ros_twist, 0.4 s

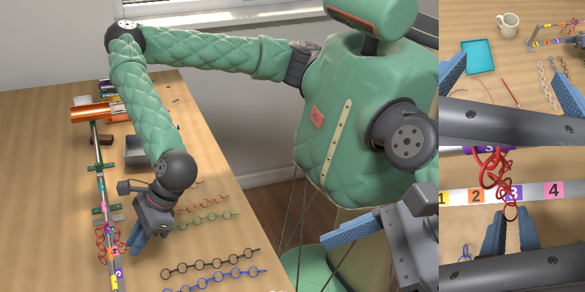R 740 110 77, 53 0 -85, 0 -100 0, 16. L 592 555 402, 67 -41 -62, -53 -85 -1, 110. Camera 852 786 817, -35 -74 -58, -90 43 0

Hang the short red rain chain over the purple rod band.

right_twist: {linear: {x: 0.002, y: 0.000, z: -0.002}, angular: {x: 0.00, y: 0.00, z: 0.00}}
right_gripper: {position: 0.045}
left_twist: {linear: {x: 0.000, y: 0.000, z: 0.000}, angular: {x: 0.00, y: 0.00, z: 0.00}}
left_gripper: {position: 0.110}
